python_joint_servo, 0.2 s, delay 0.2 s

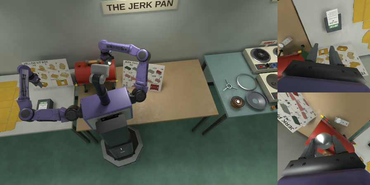R joints 133 26 61 93 -21 -100 47, 492 -91 413, -1 0 -100, -61 79 1, 56. L joints 130 82 65 90 -36 -132 21, 455 516 382, 0 0 -100, 57 82 0, 38. Torso joints 795. Base. Camera -503 -68 1591, 46 -14 -88, -30 -95 0
right.servo_j([2.322, 0.451, 1.062, 1.617, -0.367, -1.742, 0.822])
right.gripper.move(0.056)
left.servo_j([2.270, 1.427, 1.131, 1.570, -0.636, -2.300, 0.370])
left.gripper.move(0.038)
torso.move(0.795)
base.move(0.000, 0.000, 0.000)

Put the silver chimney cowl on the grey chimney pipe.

right.servo_j([2.287, 0.248, 1.058, 1.078, -0.137, -2.054, 0.770])
right.gripper.move(0.046)
left.servo_j([2.269, 1.426, 1.131, 1.568, -0.635, -2.299, 0.368])
